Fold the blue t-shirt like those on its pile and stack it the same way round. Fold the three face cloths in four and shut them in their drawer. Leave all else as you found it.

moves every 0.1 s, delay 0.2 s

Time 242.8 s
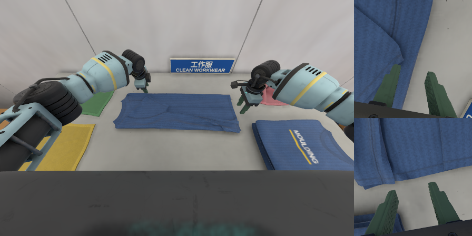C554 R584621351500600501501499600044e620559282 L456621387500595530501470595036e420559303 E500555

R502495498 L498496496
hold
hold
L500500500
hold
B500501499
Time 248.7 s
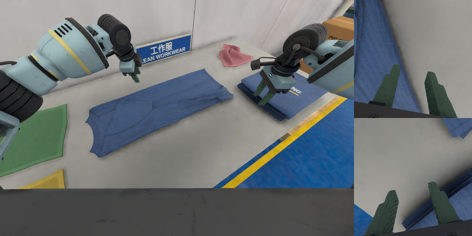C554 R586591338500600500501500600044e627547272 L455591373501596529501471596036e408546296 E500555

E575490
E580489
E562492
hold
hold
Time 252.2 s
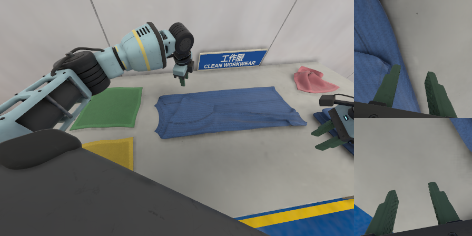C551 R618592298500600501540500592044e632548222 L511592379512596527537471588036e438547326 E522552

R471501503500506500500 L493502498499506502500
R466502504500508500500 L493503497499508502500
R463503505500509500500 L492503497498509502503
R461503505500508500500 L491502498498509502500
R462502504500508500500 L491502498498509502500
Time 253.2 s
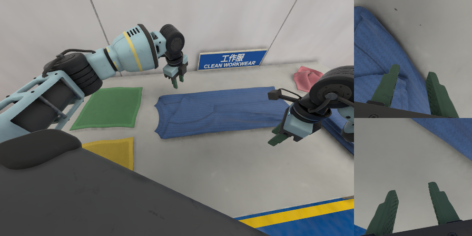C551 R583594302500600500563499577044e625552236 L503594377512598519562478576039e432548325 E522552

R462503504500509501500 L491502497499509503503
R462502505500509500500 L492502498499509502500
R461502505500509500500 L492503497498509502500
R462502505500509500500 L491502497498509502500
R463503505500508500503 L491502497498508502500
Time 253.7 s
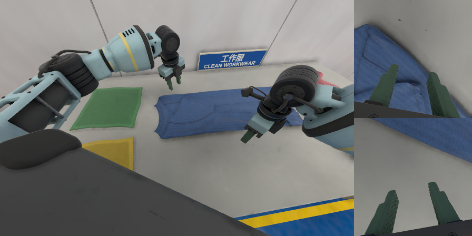C551 R562596305500600500576500565044e616553248 L498596375510599514575483564042e429548325 E522552

R462502505501508500500e477498521 L491502498499508502500
R461502504501509500500e478490520 L491503498499509502500
R462502504500509500500e476491520 L491503497498509502500
R462502505500509501500e473497519 L491502497498509502503
R462502505500509501500 L491502498499509502500
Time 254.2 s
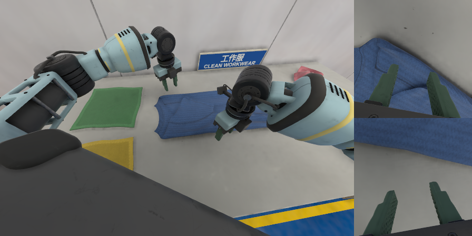C551 R541597307501600500585499552047e604553260 L493597374508599509585488551042e426548325 E522552

R462502505500509500500 L491502497499509502500
R462503505500508500500 L491503497498508503500
R461503505501508500500 L492503497498508503500
R461503505501509500500 L492502497498509502500
R462502505500509500500 L491502497498509502503
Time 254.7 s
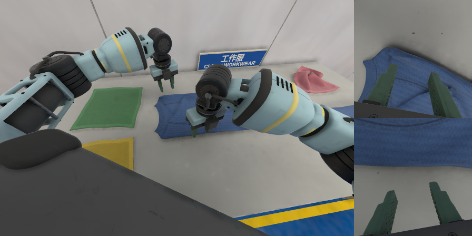C551 R520598310500600500593500537047e588552269 L488598372505600505593494537045e423549324 E522552

R462501505500509500500 L490502498499509502500
R462502504500509501500 L491503498499509502500
R465502504501508501500 L492502498499508502500
R469502504501507500500 L493502498499507502500e497496500
R475501503500505500500 L494502498499506501500
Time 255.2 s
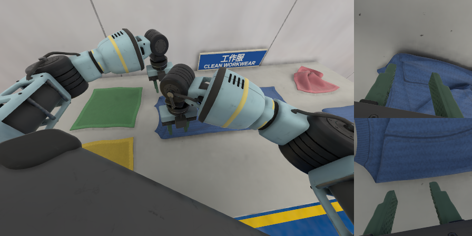C551 R499599312500600500598500521047e570553275 L484599371502600502598498521048e421549324 E522552

R481501502500504500500 L496501499499504501500
R490501502 L498500499499502501500
hold
L500500500
hold
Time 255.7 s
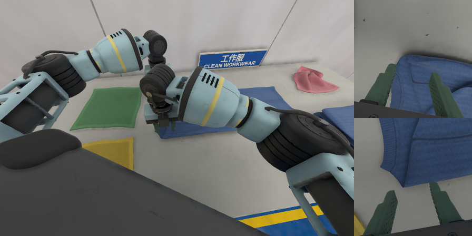C551 R489600314500600500599500513047e558553277 L481600370500600500599500513048e420548324 E522552

hold
R500502500 L500503500500500499500
R500505500500500499500 L500506500
R499508501500500498500 L499509499500500499500
R498510501500500498500 L499510499501500498500
R498512501500500498500 L499512500501500497500
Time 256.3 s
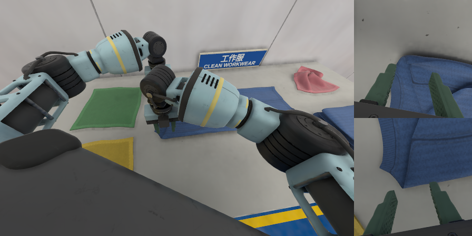C551 R489601314501600500599499514047e557553277 L481601370500600500599500513048e420548324 E522552

R499513501501500498500 L499514500
R499514501501500498500 L499514500500500498500
R499514500 L499514499
R500513500 L500513500500500499500
R500511500 L500512500
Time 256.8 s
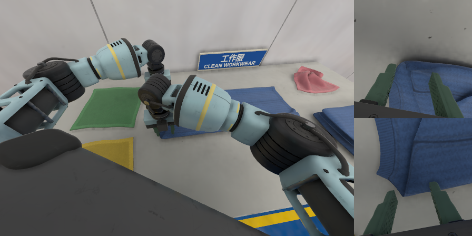C551 R488608314505600501599495514047e554556277 L480609370504600501599496513048e417553322 E522552

R500509500 L500510500
R499507500 L500507500
R499505500 L500504500
L500502500500500500497
hold
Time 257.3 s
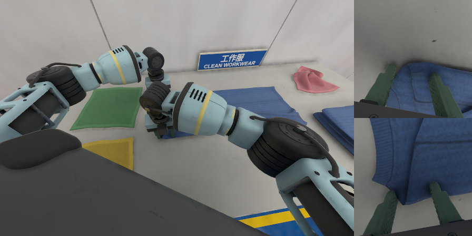C551 R488612314505600501599495513047e554558276 L481614370505600501599495513048e417555322 E522552

hold
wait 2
L499503500
R500504500499500500496 L499504500500500500497
L499503500500500500508
hold
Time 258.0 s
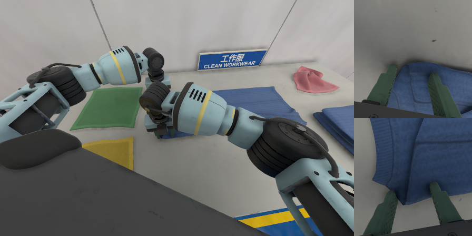C551 R488612315505600501599495513043e554558276 L481614370506600501599494513042e417555322 E522552

hold
R500503500500500500495 L499503500499500501495
hold
hold
hold
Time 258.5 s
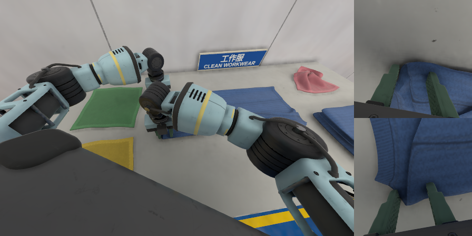C551 R488612314505600501599495513039e554558276 L481614370506600501599494513038e417555322 E522552

R500503500499500500496 L499503500500500501496
hold
R500503500500500500500
R500503500500500500495 L498503500499500501495
hold
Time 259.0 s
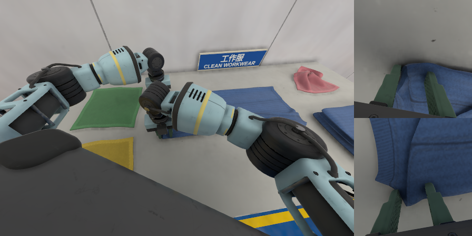C551 R488612314505600501599495513035e553558276 L481614370506600501599494513035e417555322 E522552

hold
R500503500500500500495 L499503500500499500495
hold
L498504500500500501500
hold
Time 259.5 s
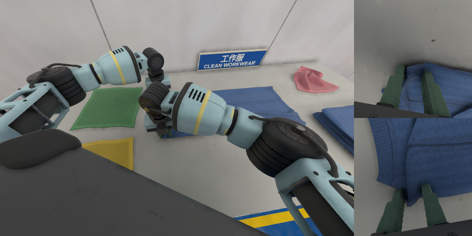C551 R488612314506600501599494513026e553557276 L481614370506600501599494514026e417555322 E522552

R500503500499500501495 L499503500499500501495
hold
hold
hold
R500503500500500500495 L498504500500500501495
hold
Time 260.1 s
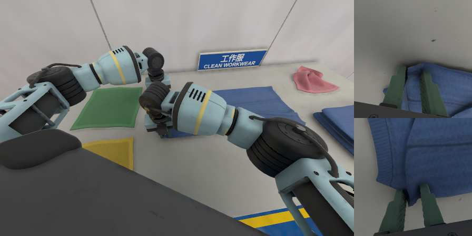C551 R488612314505600501599495513021e554558276 L481614370506600501599494514021e417555322 E522552

hold
hold
R500503500499500500495 L498504500500500501495
hold
hold
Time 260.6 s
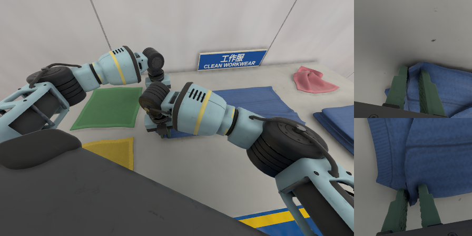C551 R488612315506600501599494513013e554557276 L481614370506600501599494513014e417555322 E522552

hold
R499503500500500501496 L499504500499500500495
R499503500500500501504
hold
R500503500499500500509
R500503500499500500504 L499504500500500501495
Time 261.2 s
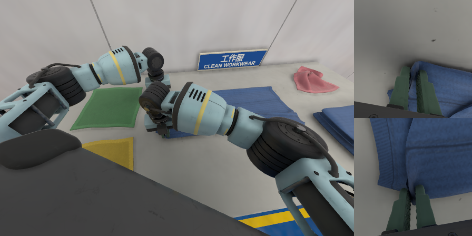C551 R488612315505600501599495513009e554557276 L481614370506600501599494513011e417555322 E522552

hold
hold
hold
R500503500500500500490
hold
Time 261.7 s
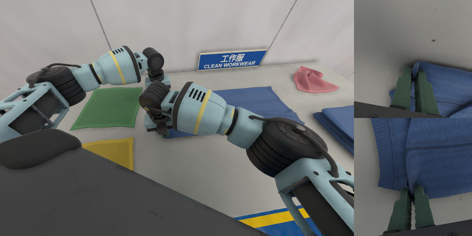C551 R488612315505600501599495513007e553557277 L481613370506600501599494513007e417555322 E522552

hold
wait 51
R501499500 L500499501
R503494500 L501494501
R505487500 L504487501
R505482500 L506482500
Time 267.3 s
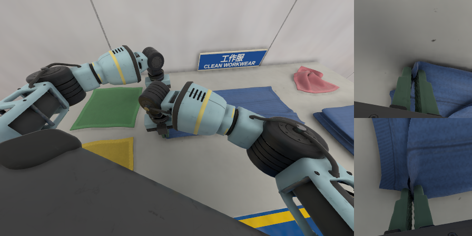C551 R489611314505600501599494513005e554557276 L481612370505600501599495513007e417554322 E522552

R506479501 L506479500
R508478501 L507478501e506487503
R509477501 L509477501
R510477501 L509477501500500501500
R510479500500500501500e512485501 L509478501
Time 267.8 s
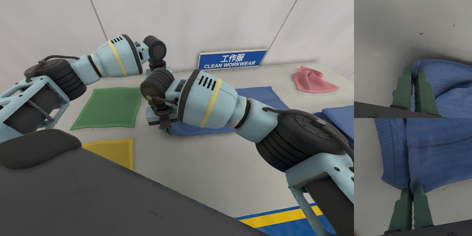C551 R492601315505600501599495513005e557553277 L484602370505600501599495513007e419551323 E522552

R510479501499500502500e513480501 L510478501499500502500
R511478501 L512479501
R512478501499500501500 L512479501500500502500
R513480501500500502500 L512479501
R513480501 L513479501500500501500
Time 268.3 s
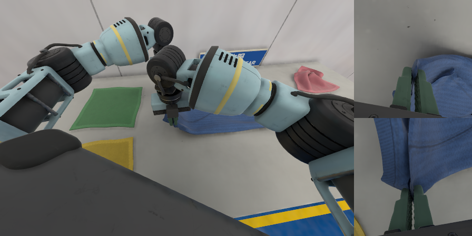C551 R498589315503600500599497513005e563543277 L490590371503600500599497513007e426544325 E522552

R513482501500500501500e512485498 L513482502500500501500
R512484501499500501500e512481497 L512484502500500502500
R510487501e510485497 L510487501
R508491501 L507490501
R504495500 L504496501
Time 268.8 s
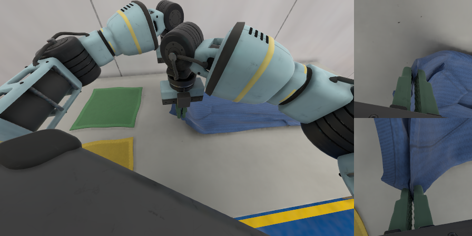C551 R504579316500600500599500513005e570537276 L496580371500600500599500513007e435539326 E522552

L501499500
hold
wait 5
B501499500
B502497500
B504493500
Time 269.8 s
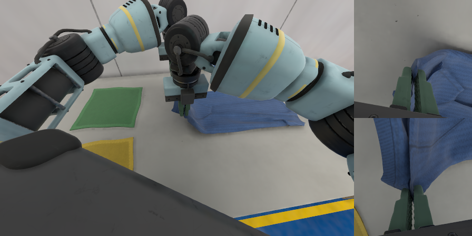C551 R506578316501600500599499513005e571535276 L498579371500600500599500513007e437538326 E522552

R501500500500500501500 B506489500
R501500500 B508486500
B510483500
B513480500
B515477501
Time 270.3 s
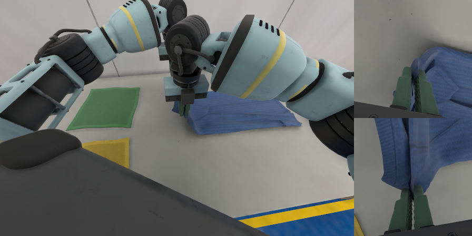C551 R506578316500600500599500513005e573535276 L498579371500600500599500513007e438538326 E522552

B516474501
B517471500
B519469500
B520467500
B521465500
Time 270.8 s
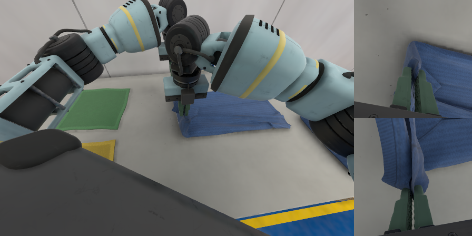C551 R506578316500600500599500513005e572535276 L498579371500600500599500513007e437538326 E522552

B522463500
B523462501
B523462501
B524462500
B524461500
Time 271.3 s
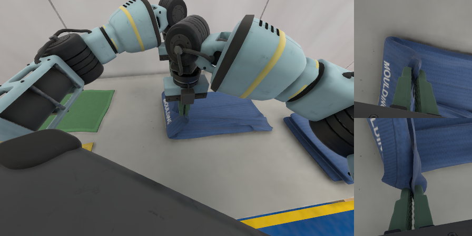C551 R506578316500600500599500513005e572535276 L498579371500600500599500513007e437538326 E522552

B524461501
B523461501
B523462500
B522463500
B521465500
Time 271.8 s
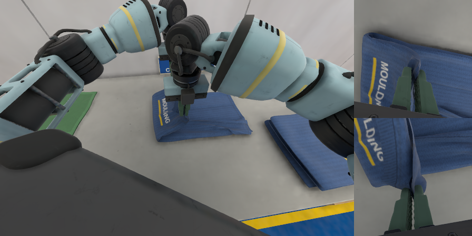C551 R506578316500600500599500513005e572535276 L498579371500600500599500513007e437538326 E522552

B520467500
B520468500
B518470501
B516473501
B515476500
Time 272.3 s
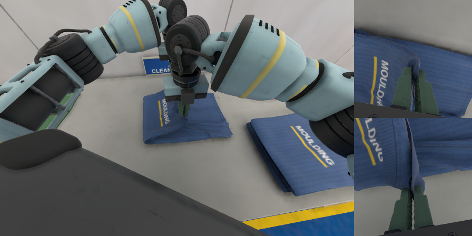C551 R506578316500600500599500513005e572535276 L498579371500600500599500513007e437538326 E522552

B513479500
B511482500
B509486500
B507489500
B504492500
